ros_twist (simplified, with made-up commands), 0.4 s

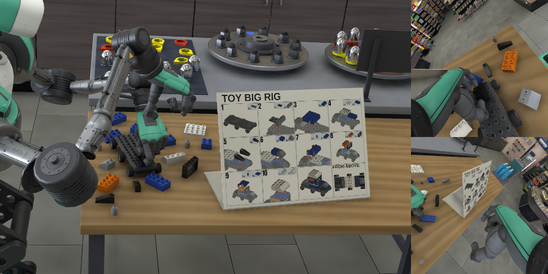R 500 -130 286, 0 0 -100, 96 28 0, 36, tips 15 12 112, 15 82 114, 6 43 74, -10 40 66, -21 39 59. L 465 103 37, -2 3 -100, -23 97 3, 21, tips 16 -22 106, 17 -71 105, 6 -45 63, -10 -43 56, -22 -41 51. Base. Camera 333 -1534 969, 16 88 -46, 99 -13 8

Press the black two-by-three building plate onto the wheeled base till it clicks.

right_twist: {linear: {x: 0.000, y: 0.000, z: 0.000}, angular: {x: 0.00, y: 0.00, z: 0.00}}
right_gripper: {position: 0.037}
right_thumb: {thumb_x: 0.000, thumb_y: 0.000, thumb_z: 0.000}
right_index: {index_x: 0.000, index_y: 0.000, index_z: 0.000}
right_middle: {middle_x: 0.000, middle_y: 0.000, middle_z: 0.000}
right_ring: {ring_x: 0.000, ring_y: 0.000, ring_z: 0.000}
right_little: {little_x: 0.000, little_y: 0.000, little_z: 0.000}
left_twist: {linear: {x: 0.000, y: 0.000, z: 0.002}, angular: {x: 0.00, y: 0.00, z: 0.00}}
left_gripper: {position: 0.022}
left_thumb: {thumb_x: 0.001, thumb_y: 0.003, thumb_z: 0.000}
left_index: {index_x: -0.001, index_y: -0.003, index_z: 0.003}
left_middle: {middle_x: 0.000, middle_y: 0.001, middle_z: 0.014}
left_ring: {ring_x: 0.001, ring_y: 0.005, ring_z: 0.010}
left_little: {little_x: -0.001, little_y: 0.004, little_z: 0.009}
cmd_vel: {linear: {x: 0.000, y: 0.000}, angular: {z: 0.000}}
